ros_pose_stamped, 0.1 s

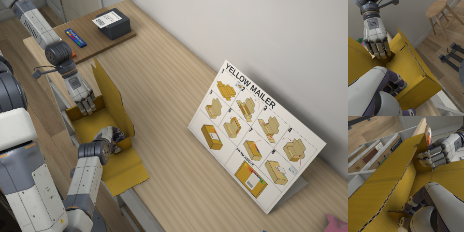R 337 -120 898, 57 -6 -82, 11 99 0, 0, tips 16 40 124, 22 52 126, 4 53 125, -13 53 122, -27 50 109. L 326 106 902, 12 -5 -99, 10 99 -3, 28, tips 14 -26 124, 20 -69 125, 4 -69 125, -12 -69 121, -20 -36 85. Base. Camera 72 -798 1907, 38 51 -77, 80 -60 0
right_pose: {position: {x: 0.3369, y: -0.1200, z: 0.8976}, orientation: {x: 0.052, y: 0.952, z: -0.016, w: 0.302}}
right_gripper: {position: 0.0000}
right_thumb: {thumb_x: 0.0157, thumb_y: 0.0396, thumb_z: 0.1244}
right_index: {index_x: 0.0222, index_y: 0.0517, index_z: 0.1259}
right_middle: {middle_x: 0.0037, middle_y: 0.0528, middle_z: 0.1253}
right_ring: {ring_x: -0.0125, ring_y: 0.0528, ring_z: 0.1220}
right_little: {little_x: -0.0275, little_y: 0.0496, little_z: 0.1087}
left_pose: {position: {x: 0.3262, y: 0.1058, z: 0.9022}, orientation: {x: 0.047, y: 0.997, z: -0.020, w: 0.062}}
left_gripper: {position: 0.0278}
left_thumb: {thumb_x: 0.0138, thumb_y: -0.0263, thumb_z: 0.1242}
left_index: {index_x: 0.0202, index_y: -0.0689, index_z: 0.1252}
left_middle: {middle_x: 0.0039, middle_y: -0.0693, middle_z: 0.1247}
left_ring: {ring_x: -0.0119, ring_y: -0.0691, ring_z: 0.1212}
left_little: {little_x: -0.0203, little_y: -0.0359, little_z: 0.0853}
base: {forward: 0.0000, left: 0.0000, turn_left: 0.000}

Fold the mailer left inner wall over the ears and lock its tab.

right_pose: {position: {x: 0.3356, y: -0.1213, z: 0.8930}, orientation: {x: 0.053, y: 0.953, z: -0.018, w: 0.298}}
right_thumb: {thumb_x: 0.0206, thumb_y: 0.0641, thumb_z: 0.1141}
right_index: {index_x: 0.0192, index_y: 0.0362, index_z: 0.1188}
right_middle: {middle_x: 0.0040, middle_y: 0.0488, middle_z: 0.1236}
right_ring: {ring_x: -0.0123, ring_y: 0.0478, ring_z: 0.1191}
right_little: {little_x: -0.0256, little_y: 0.0495, little_z: 0.1087}
left_pose: {position: {x: 0.3259, y: 0.1054, z: 0.9134}, orientation: {x: 0.048, y: 0.994, z: -0.023, w: 0.097}}
left_gripper: {position: 0.0540}
left_thumb: {thumb_x: 0.0146, thumb_y: -0.0120, thumb_z: 0.1245}
left_index: {index_x: 0.0202, index_y: -0.0808, index_z: 0.1248}
left_middle: {middle_x: 0.0039, middle_y: -0.0813, middle_z: 0.1247}
left_ring: {ring_x: -0.0119, ring_y: -0.0812, ring_z: 0.1212}
left_little: {little_x: -0.0263, little_y: -0.0789, little_z: 0.1103}
base: {forward: 0.0000, left: 0.0001, turn_left: 0.000}
